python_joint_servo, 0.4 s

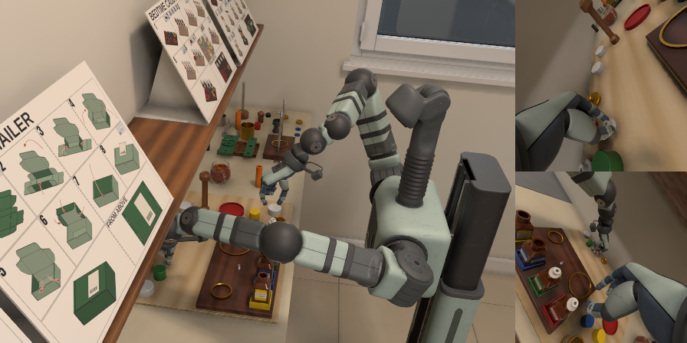R joints 157 23 69 123 58 -17 0, 400 -37 181, 0 1 -100, 97 26 0, 15, tips 13 20 104, 13 58 105, 5 37 62, -8 34 55. L joints 111 12 48 50 23 -44 -79, 662 76 31, 0 -1 -100, -50 87 -1, 2, tips 13 -28 105, 13 -49 106, 5 -37 60, -8 -34 53. Torso joints 534. Base. Camera 321 1165 977, 9 -86 -51, -99 -14 6
right.servo_j([2.739, 0.402, 1.210, 2.151, 1.015, -0.305, -0.001])
right.gripper.move(0.015)
right.move_thumb(0.013, 0.020, 0.104)
right.move_index(0.013, 0.058, 0.105)
right.move_middle(0.005, 0.037, 0.062)
right.move_ring(-0.008, 0.034, 0.055)
left.servo_j([1.938, 0.207, 0.835, 0.875, 0.407, -0.768, -1.378])
left.gripper.move(0.002)
left.move_thumb(0.013, -0.028, 0.105)
left.move_index(0.013, -0.049, 0.106)
left.move_middle(0.005, -0.037, 0.060)
left.move_ring(-0.008, -0.034, 0.053)
torso.move(0.534)
base.move(0.000, 0.000, 0.000)

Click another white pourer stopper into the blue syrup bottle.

right.servo_j([2.740, 0.402, 1.211, 2.152, 1.015, -0.305, 0.000])
right.move_thumb(0.012, 0.020, 0.104)
right.move_index(0.012, 0.058, 0.105)
left.servo_j([1.998, 0.258, 0.850, 0.994, 0.428, -0.725, -1.366])
left.gripper.move(0.000)
left.move_thumb(0.014, -0.040, 0.101)
left.move_index(0.016, -0.034, 0.101)
left.move_middle(0.005, -0.037, 0.057)
left.move_ring(-0.008, -0.034, 0.051)
